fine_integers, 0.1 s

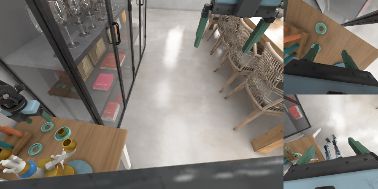R 430 -241 502, 0 -1 -100, -33 -94 1, 110. L 457 431 159, 7 0 -100, 2 -100 0, 75. Base. Camera 130 -7 668, 65 -5 -75, -8 -100 0
42992,-24058,50195,30891,-5242,21,11000,45655,43137,15935,31360,325,1165,7464,0,0,0

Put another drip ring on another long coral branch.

43013,-24039,50181,30889,-5243,8,11000,47903,46941,11206,31455,317,642,7522,16,-3,1
